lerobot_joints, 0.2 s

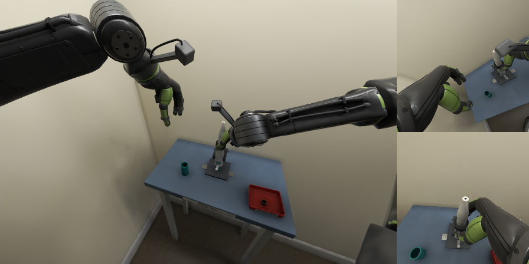R joints -41 133 49 132 64 -72 145, 470 -197 160, 37 33 -87, 66 -75 0, 37, tips 14 20 124, 24 72 126, 6 73 126, -10 43 56, -22 42 51. L joints 120 20 -84 91 93 -78 46, 468 -27 301, 0 -1 -100, -86 51 0, 52, tips 15 -13 124, 23 -80 125, 6 -80 125, -10 -40 66, -21 -39 59. Torso joints 299. Base. Camera 108 -21 486, 80 -19 -57, -23 -97 0
{"right_j1.pos": -41.2, "right_j2.pos": 132.9, "right_j3.pos": 48.9, "right_j4.pos": 131.8, "right_j5.pos": 64.2, "right_j6.pos": -71.7, "right_j7.pos": 145.2, "right_grip.pos": 39, "right_thumb_x.pos": 13.6, "right_thumb_y.pos": 20.0, "right_thumb_z.pos": 124.2, "right_index_x.pos": 24.3, "right_index_y.pos": 72.2, "right_index_z.pos": 125.9, "right_middle_x.pos": 5.7, "right_middle_y.pos": 72.7, "right_middle_z.pos": 126.2, "right_ring_x.pos": -10.0, "right_ring_y.pos": 43.2, "right_ring_z.pos": 55.7, "right_little_x.pos": -21.9, "right_little_y.pos": 41.8, "right_little_z.pos": 50.6, "left_j1.pos": 120.2, "left_j2.pos": 20.1, "left_j3.pos": -83.8, "left_j4.pos": 91.1, "left_j5.pos": 93.5, "left_j6.pos": -78.3, "left_j7.pos": 45.6, "left_grip.pos": 54, "left_thumb_x.pos": 15.2, "left_thumb_y.pos": -13.4, "left_thumb_z.pos": 124.3, "left_index_x.pos": 23.5, "left_index_y.pos": -80.0, "left_index_z.pos": 125.1, "left_middle_x.pos": 6.3, "left_middle_y.pos": -80.2, "left_middle_z.pos": 125.2, "left_ring_x.pos": -9.7, "left_ring_y.pos": -40.1, "left_ring_z.pos": 65.5, "left_little_x.pos": -21.4, "left_little_y.pos": -38.8, "left_little_z.pos": 59.4, "t1.pos": 299.1, "forward.pos": 0.0, "left.pos": 0.0, "turn_left.pos": 0.0}

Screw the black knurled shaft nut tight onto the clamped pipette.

{"right_j1.pos": -38.0, "right_j2.pos": 122.6, "right_j3.pos": 43.8, "right_j4.pos": 130.0, "right_j5.pos": 64.9, "right_j6.pos": -53.9, "right_j7.pos": 118.5, "right_grip.pos": 54, "right_thumb_x.pos": 14.6, "right_thumb_y.pos": 13.0, "right_thumb_z.pos": 124.2, "right_index_x.pos": 24.4, "right_index_y.pos": 80.0, "right_index_z.pos": 125.0, "right_middle_x.pos": 5.6, "right_middle_y.pos": 80.3, "right_middle_z.pos": 125.3, "right_ring_x.pos": -10.0, "right_ring_y.pos": 39.2, "right_ring_z.pos": 59.7, "right_little_x.pos": -20.9, "right_little_y.pos": 38.8, "right_little_z.pos": 53.6, "left_j1.pos": 120.2, "left_j2.pos": 20.0, "left_j3.pos": -83.8, "left_j4.pos": 91.0, "left_j5.pos": 93.5, "left_j6.pos": -78.3, "left_j7.pos": 45.5, "left_grip.pos": 54, "left_thumb_x.pos": 15.3, "left_thumb_y.pos": -13.6, "left_thumb_z.pos": 124.3, "left_index_x.pos": 23.5, "left_index_y.pos": -79.9, "left_index_z.pos": 125.1, "left_middle_x.pos": 6.3, "left_middle_y.pos": -80.1, "left_middle_z.pos": 125.3, "left_ring_x.pos": -9.8, "left_ring_y.pos": -40.2, "left_ring_z.pos": 65.1, "left_little_x.pos": -21.2, "left_little_y.pos": -38.8, "left_little_z.pos": 59.4, "t1.pos": 298.3, "forward.pos": -0.2, "left.pos": 0.1, "turn_left.pos": 0.0}
